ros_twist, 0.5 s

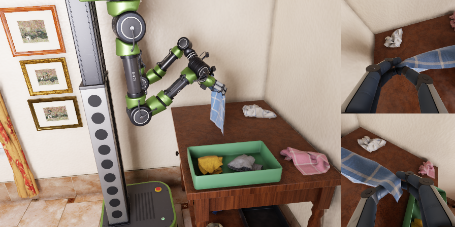R 524 -95 1047, 77 4 -64, 33 -88 35, 0, tips 0 -3 141, 12 4 144, -12 6 144. L 525 128 1072, 69 3 -72, -25 -93 -28, 0, tips 0 3 144, 12 -2 146, -12 -1 146. Base. Camera 90 -1291 1542, 12 89 -43, 99 -15 -5

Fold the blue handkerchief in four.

right_twist: {linear: {x: -0.016, y: 0.001, z: 0.015}, angular: {x: -0.08, y: 0.12, z: 0.01}}
right_gripper: {position: 0.001}
right_thumb: {thumb_x: 0.000, thumb_y: 0.000, thumb_z: 0.000}
right_index: {index_x: 0.000, index_y: 0.000, index_z: 0.000}
right_middle: {middle_x: 0.000, middle_y: 0.000, middle_z: 0.000}
left_twist: {linear: {x: -0.020, y: 0.008, z: -0.019}, angular: {x: 0.12, y: 0.01, z: -0.17}}
left_gripper: {position: 0.000}
left_thumb: {thumb_x: 0.000, thumb_y: 0.000, thumb_z: 0.000}
left_index: {index_x: 0.000, index_y: 0.000, index_z: 0.000}
left_middle: {middle_x: 0.000, middle_y: 0.000, middle_z: 0.000}
cmd_vel: {linear: {x: 0.000, y: 0.000}, angular: {z: 0.000}}
